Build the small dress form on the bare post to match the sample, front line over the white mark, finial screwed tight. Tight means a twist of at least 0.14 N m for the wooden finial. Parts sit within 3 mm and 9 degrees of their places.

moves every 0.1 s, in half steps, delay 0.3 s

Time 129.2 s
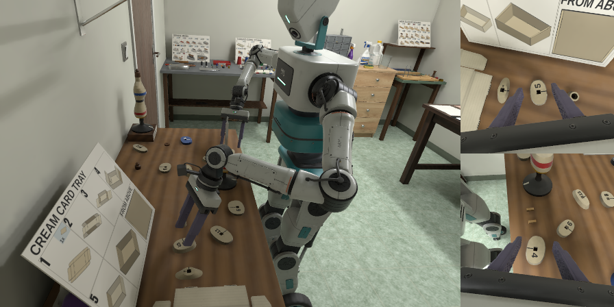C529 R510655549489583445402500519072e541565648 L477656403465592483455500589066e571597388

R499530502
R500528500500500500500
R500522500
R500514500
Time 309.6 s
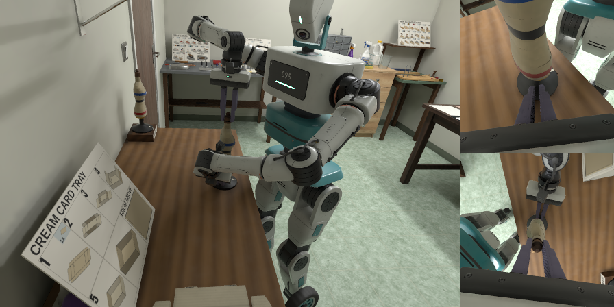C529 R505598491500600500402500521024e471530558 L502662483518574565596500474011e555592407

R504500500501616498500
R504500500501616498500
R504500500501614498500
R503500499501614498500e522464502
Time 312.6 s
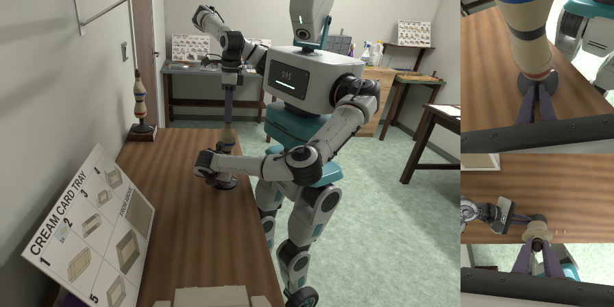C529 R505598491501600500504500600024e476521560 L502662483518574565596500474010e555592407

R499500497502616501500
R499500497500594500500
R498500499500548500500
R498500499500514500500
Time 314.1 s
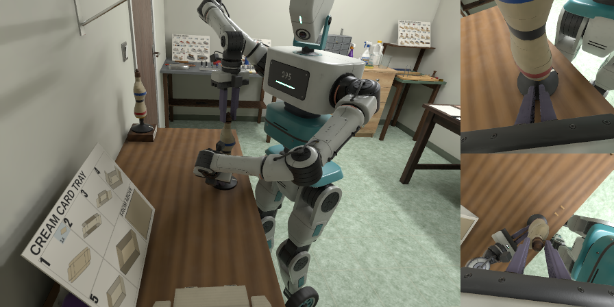C529 R505598491500600500579500561035e481513560 L502662483518574565596500474010e555592407

R498500499500386500500e480530498
R498502499500406500465
R500502500500452500500
hold
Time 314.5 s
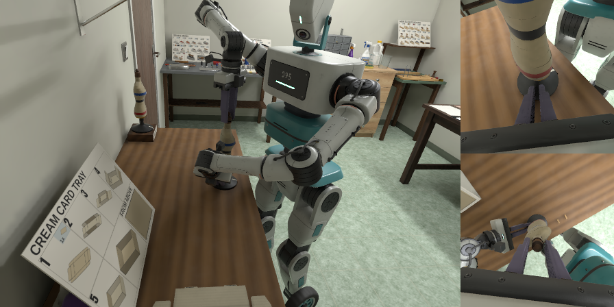C529 R505598491500600500546500589035e478517560 L502662483518574565596500474010e555592407

hold
hold
hold
R498500499500522500500
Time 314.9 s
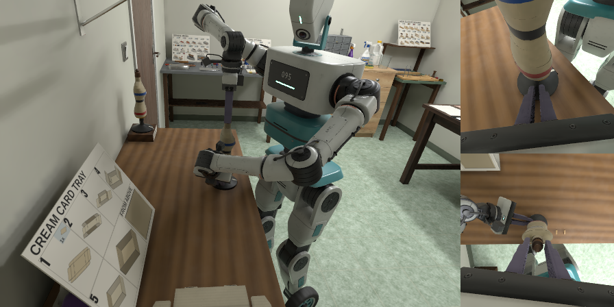C529 R505598491500600500504500600035e476520559 L502662483518574565596500474010e555592407

R498500499500568500500
R498500499500602500500
R499500497500616500500e524464503
R498500499500594500500
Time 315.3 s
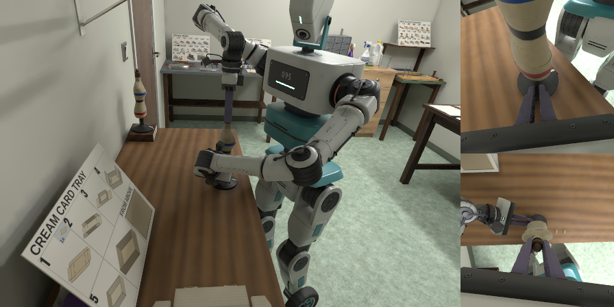C529 R505599491500600500507500600024e477520560 L502662483518574565596500474010e555592407

R498500499500550500500
hold
hold
R498500499500500500521
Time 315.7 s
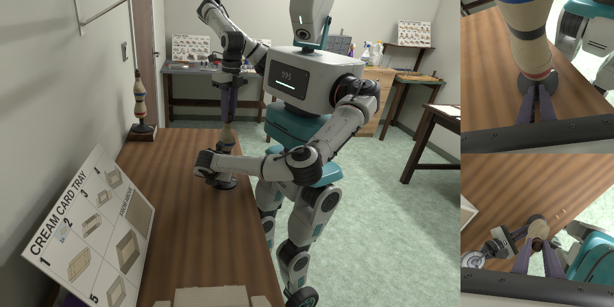C529 R505599491500600500575500566024e481513560 L502662483518574565596500474010e555592407

hold
hold
hold
hold
hold
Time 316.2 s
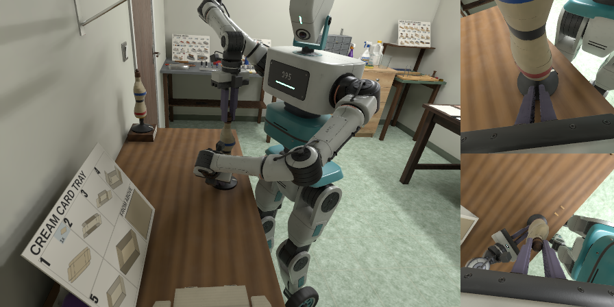C529 R505599491500600500579500561024e481513560 L502662483518574565596500474010e555592407

R498500499 L501512498
R498490499 L501506498
R498474499 L502498497
R500454500 L498482487
R502438504 L494466475
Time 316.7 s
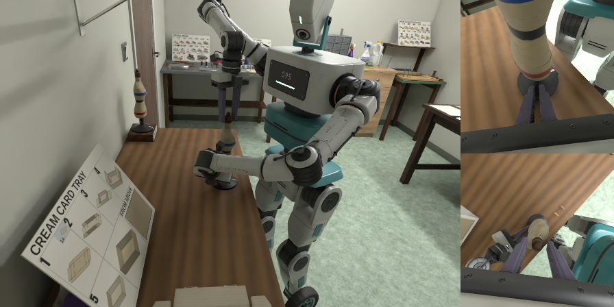C529 R505598491500600500579500561045e481513560 L502662483518574565596500474010e555592407

R508434514 L489454459
R515440530 L486446445
R527450553 L484448437
R537464571 L484454437
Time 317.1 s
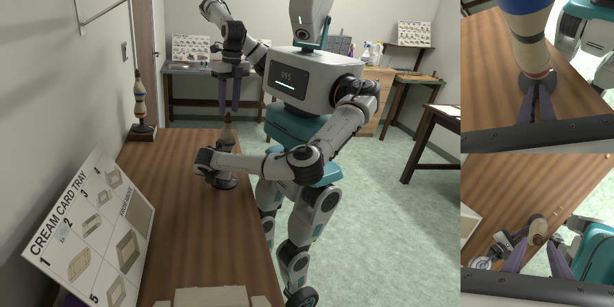C529 R505589491500600500579500561045e483510562 L502659480517574565597500474010e556590405

R538478574 L487464443
R533488566 L489474456
R520494540 L492486474
R507500516
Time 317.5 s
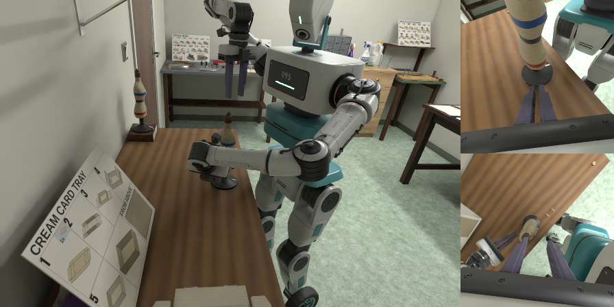C529 R511578501500600499579501561045e487508573 L498648467517574565597500474010e557584401

hold
hold
hold
hold
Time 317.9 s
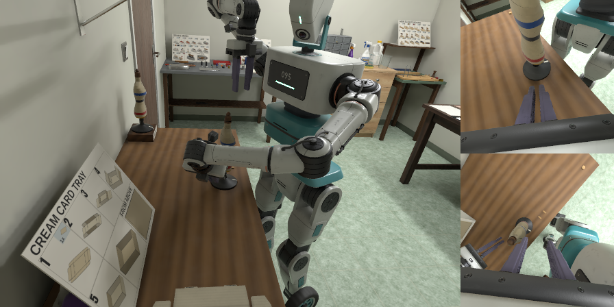C529 R515576511500600499579501561045e489508581 L496644461517574565597500474010e557582400

R501500498
R503500499
R503500499
hold
hold
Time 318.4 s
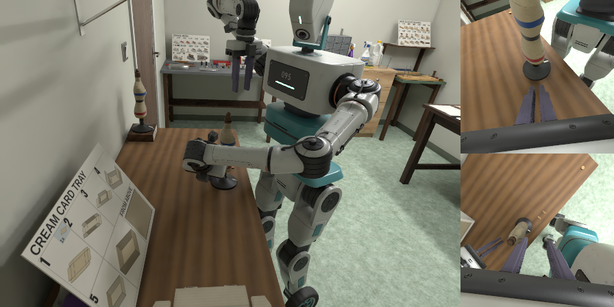C529 R515576511500600500579500561045e489508581 L496644461517574565596500474010e557582400

hold
hold
hold
hold
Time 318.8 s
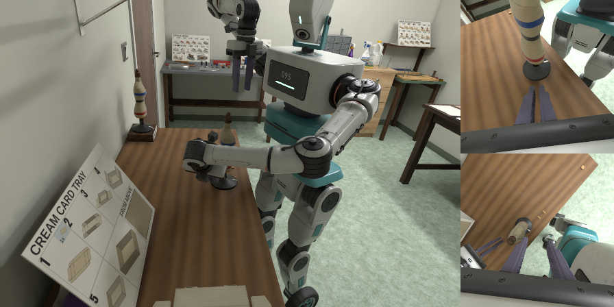C529 R516576511500600500579500561045e489508581 L496644461517574565596500474010e557582400

hold
hold
hold
hold
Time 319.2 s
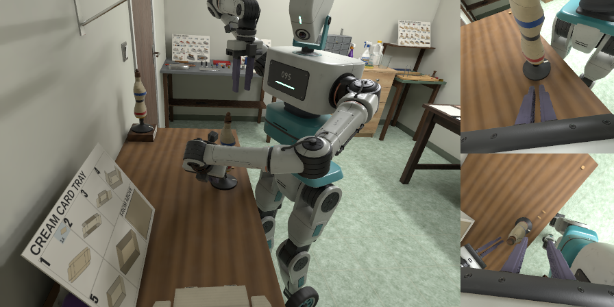C529 R516576511500600500579500561045e489508581 L496644461517574565596500474010e557582400

hold
hold
hold
hold
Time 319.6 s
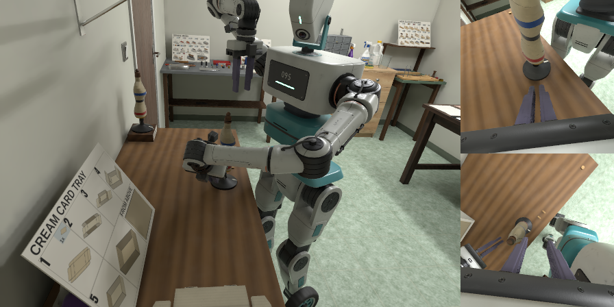C529 R516576511500600500579500561045e489508581 L496644461517574565596500474010e557582400

done
